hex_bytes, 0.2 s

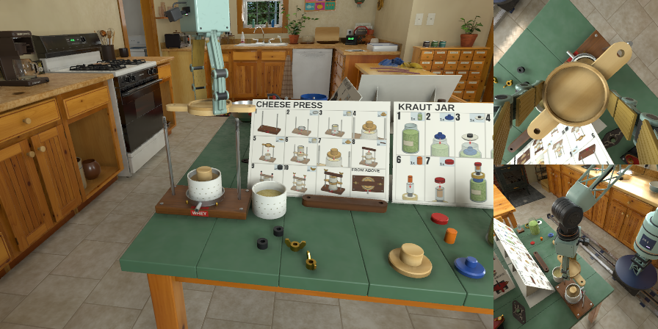R -98 182 809, 1 100 -1, -47 1 88, 112. Base. Camera 491, -1 40 91, 100 2 0

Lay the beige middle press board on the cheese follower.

8C38F087F8078097E76AE800800800
